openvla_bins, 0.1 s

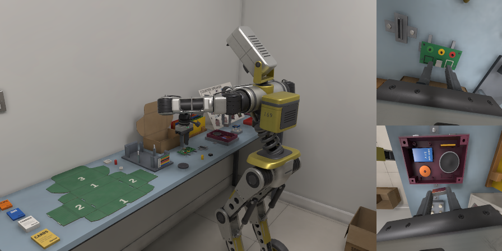R 248 -15 2026, 0 95 31, -89 -14 44, 33. L -22 106 1810, 0 95 31, -62 25 -75, 32. Base. Camera 727, 0 -95 -32

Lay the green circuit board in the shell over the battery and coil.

125 135 130 129 135 130 53 128 128 128 128 128 128 73 128 128 128
